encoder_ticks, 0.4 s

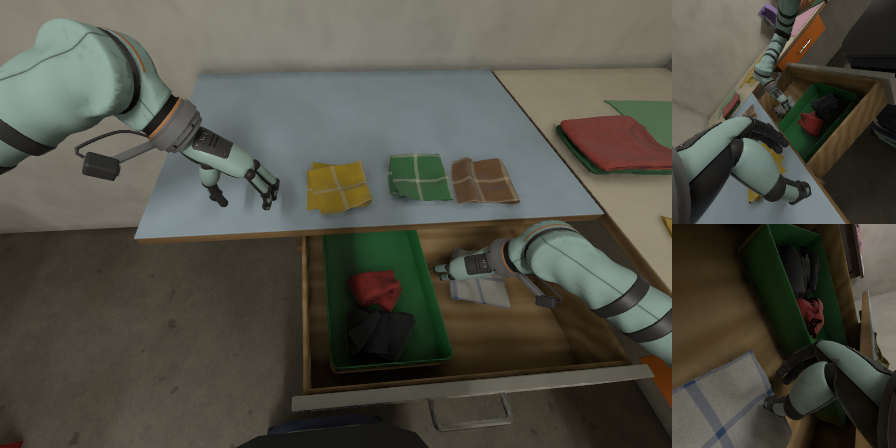R joints 17 64 -13 118 91 -71 -44, 457 -293 35, 36 -19 -91, 4 98 -18, 26, tips 12 20 104, 18 59 105, 3 59 105. L joints 85 62 -51 106 135 -84 -11, 498 97 249, 0 0 -100, 9 100 0, 51, tips 13 -8 104, 17 -71 105, 4 -71 105. Torso joints 127. Base. Head -5 38. Camera 227 -8 566, 57 -7 -82, -8 -100 2
2242,2772,1895,3392,3084,1240,1542,26,12,20,104,18,59,105,3,59,105,3015,2756,1463,3249,3581,1091,1920,51,13,-8,104,17,-71,105,4,-71,105,127,0,0,2048,1991,2481

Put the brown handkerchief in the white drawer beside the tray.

2210,2773,1943,3382,3170,1280,1473,28,12,20,104,18,59,105,3,59,105,3015,2756,1463,3250,3581,1091,1920,51,13,-7,104,17,-71,105,4,-71,105,127,0,0,2048,1991,2481
